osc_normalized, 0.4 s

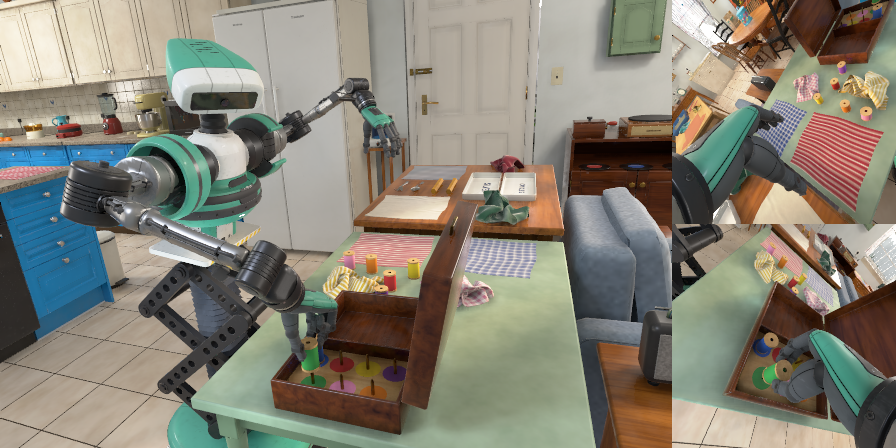R 481 -416 108, 0 0 -100, 17 99 0, 24, tips 14 26 125, 24 65 126, 6 66 125, -10 43 56, -22 42 51. L 399 336 304, 0 0 -100, -82 57 0, 96, tips 15 12 123, 21 -106 124, 4 -106 125, -13 -107 122, -28 -104 102. Base. Camera 815 -1042 564, -37 87 -32, 93 36 -9

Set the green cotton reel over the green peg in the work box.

[0.002, 0.000, -0.025, 0.000, 0.000, 0.000, 0.81, 0.000, 0.000, 0.000, 0.000, 0.000, 0.000, 0.000, 0.000, 0.000, 0.000, 0.000, 0.000, 0.000, 0.000, 0.000, 0.000, 0.000, 0.000, 0.000, 0.000, 0.000, -1.00, 0.000, 0.000, 0.000, 0.000, 0.000, 0.000, 0.000, 0.000, 0.000, 0.000, 0.000, 0.000, 0.000, 0.000, 0.000, 0.000, 0.000, 0.000]
